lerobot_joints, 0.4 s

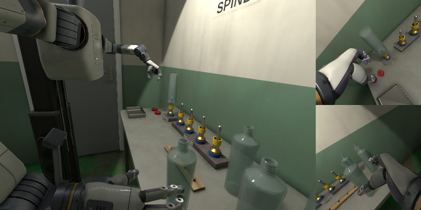R joints 79 103 -145 100 74 54 71, 343 -509 916, 69 64 -35, 71 -69 15, 96, tips 15 -12 123, 21 104 125, 4 107 126, -13 107 122, -28 104 103. L joints 84 89 -89 134 58 -62 53, 441 340 1032, 0 0 -100, -100 0 0, 44, tips 16 -17 124, 24 -76 125, 6 -77 125, -10 -40 66, -21 -39 59. Torso joints 749. Base. Camera 304 -748 1166, 15 94 -30, 99 -15 4
{"right_j1.pos": 78.5, "right_j2.pos": 103.4, "right_j3.pos": -144.9, "right_j4.pos": 99.8, "right_j5.pos": 73.7, "right_j6.pos": 54.4, "right_j7.pos": 71.1, "right_grip.pos": 100, "right_thumb_x.pos": 15.2, "right_thumb_y.pos": -12.0, "right_thumb_z.pos": 123.1, "right_index_x.pos": 21.4, "right_index_y.pos": 104.5, "right_index_z.pos": 124.7, "right_middle_x.pos": 3.8, "right_middle_y.pos": 106.5, "right_middle_z.pos": 125.6, "right_ring_x.pos": -12.9, "right_ring_y.pos": 107.1, "right_ring_z.pos": 121.7, "right_little_x.pos": -28.4, "right_little_y.pos": 103.9, "right_little_z.pos": 102.5, "left_j1.pos": 84.3, "left_j2.pos": 89.3, "left_j3.pos": -89.1, "left_j4.pos": 133.8, "left_j5.pos": 58.0, "left_j6.pos": -61.6, "left_j7.pos": 52.6, "left_grip.pos": 46, "left_thumb_x.pos": 15.5, "left_thumb_y.pos": -16.9, "left_thumb_z.pos": 124.2, "left_index_x.pos": 23.6, "left_index_y.pos": -76.2, "left_index_z.pos": 125.1, "left_middle_x.pos": 6.2, "left_middle_y.pos": -76.6, "left_middle_z.pos": 125.3, "left_ring_x.pos": -9.6, "left_ring_y.pos": -39.9, "left_ring_z.pos": 66.4, "left_little_x.pos": -21.4, "left_little_y.pos": -39.0, "left_little_z.pos": 59.4, "t1.pos": 749.4, "forward.pos": 0.0, "left.pos": 0.0, "turn_left.pos": 0.0}

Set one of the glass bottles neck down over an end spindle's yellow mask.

{"right_j1.pos": 69.8, "right_j2.pos": 93.3, "right_j3.pos": -149.0, "right_j4.pos": 94.5, "right_j5.pos": 83.8, "right_j6.pos": 71.2, "right_j7.pos": 73.8, "right_grip.pos": 100, "right_thumb_x.pos": 15.2, "right_thumb_y.pos": -11.9, "right_thumb_z.pos": 123.2, "right_index_x.pos": 21.2, "right_index_y.pos": 105.3, "right_index_z.pos": 124.5, "right_middle_x.pos": 3.8, "right_middle_y.pos": 106.7, "right_middle_z.pos": 125.6, "right_ring_x.pos": -13.0, "right_ring_y.pos": 107.3, "right_ring_z.pos": 121.5, "right_little_x.pos": -28.3, "right_little_y.pos": 104.3, "right_little_z.pos": 102.6, "left_j1.pos": 84.3, "left_j2.pos": 89.2, "left_j3.pos": -89.1, "left_j4.pos": 133.6, "left_j5.pos": 58.1, "left_j6.pos": -61.6, "left_j7.pos": 52.5, "left_grip.pos": 46, "left_thumb_x.pos": 15.4, "left_thumb_y.pos": -17.0, "left_thumb_z.pos": 124.2, "left_index_x.pos": 23.6, "left_index_y.pos": -76.0, "left_index_z.pos": 125.1, "left_middle_x.pos": 6.2, "left_middle_y.pos": -76.5, "left_middle_z.pos": 125.4, "left_ring_x.pos": -9.7, "left_ring_y.pos": -39.9, "left_ring_z.pos": 66.4, "left_little_x.pos": -21.2, "left_little_y.pos": -39.1, "left_little_z.pos": 59.5, "t1.pos": 749.6, "forward.pos": 0.0, "left.pos": 0.0, "turn_left.pos": 0.0}
